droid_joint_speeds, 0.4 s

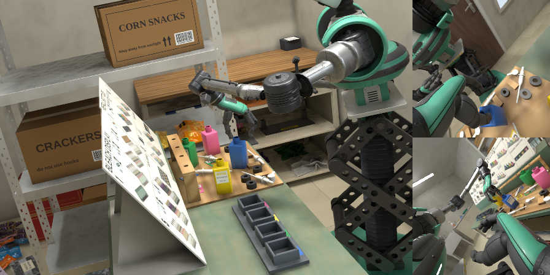R joints -27 12 -2 139 95 -79 15, 197 -5 183, -59 80 -1, 80 59 -1, 51, tips 15 14 124, 24 80 126, 6 80 125, -10 40 66, -21 39 60. L joints 82 46 -76 88 111 -115 -126, 427 214 138, 1 -5 -100, 99 13 0, 51, tips 15 -14 125, 24 -80 125, 6 -80 125, -10 -40 66, -21 -39 60. Torso joints 253. Base. Camera 182 1730 707, 22 -91 -34, -97 -17 -17

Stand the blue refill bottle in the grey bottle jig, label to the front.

[0.00, 0.00, -0.01, 0.00, -0.01, 0.00, 0.00, 0.47, 0.000, 0.000, 0.000, 0.000, 0.000, 0.000, 0.000, 0.000, 0.000, 0.000, 0.000, 0.000, 0.000, 0.000, 0.000, 0.64, -0.36, -0.84, -0.21, 0.14, 0.04, -0.67, 0.47, 0.000, 0.000, 0.000, 0.000, 0.000, 0.000, 0.000, 0.000, 0.000, 0.000, 0.000, 0.000, 0.000, 0.000, 0.000, 0.002, 0.000, 0.000, 0.000]
